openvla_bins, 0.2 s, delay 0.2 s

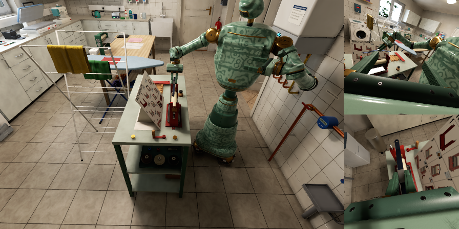R 14 -226 1128, -5 100 -6, -100 -5 1, 15. L 427 -281 885, -75 -38 54, 65 -54 53, 110. Base. Camera 834, 2 -77 -64

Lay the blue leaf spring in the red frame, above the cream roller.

128 128 128 128 128 128 1 128 128 128 128 128 128 255 128 128 128
